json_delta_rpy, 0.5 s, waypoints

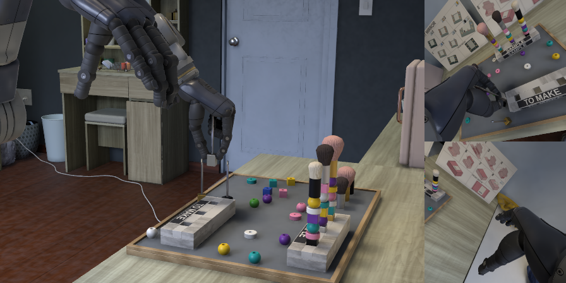R 460 -244 1098, 0 0 -100, 100 0 0, 96, tips 15 -12 123, 21 106 124, 4 106 125, -13 107 122, -28 104 102. L 408 153 932, 0 1 -100, -99 -15 0, 3, tips 15 -35 124, 16 -60 125, 6 -45 63, -10 -43 56, -22 -41 51. Base. Camera 822 -856 1198, -37 90 -22, 92 38 1

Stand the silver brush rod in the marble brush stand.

{"right": {"position": {"x": 0.0, "y": -0.8, "z": -0.4}, "rotation": {"roll": 0.0, "pitch": -0.1, "yaw": 0.0}}, "left": {"position": {"x": 11.8, "y": -76.0, "z": -49.1}, "rotation": {"roll": -0.3, "pitch": -0.4, "yaw": -6.4}, "grip": 0.00, "thumb": {"thumb_x": 1.2, "thumb_y": -13.6, "thumb_z": -4.2}, "index": {"index_x": 2.0, "index_y": 13.0, "index_z": -4.2}, "middle": {"middle_x": 0.0, "middle_y": 0.0, "middle_z": -0.1}, "ring": {"ring_x": -0.4, "ring_y": 0.4, "ring_z": 0.5}, "little": {"little_x": 0.4, "little_y": 0.0, "little_z": -0.1}}, "base": {"forward": -0.1, "left": 0.0, "turn_left": 0.0}}
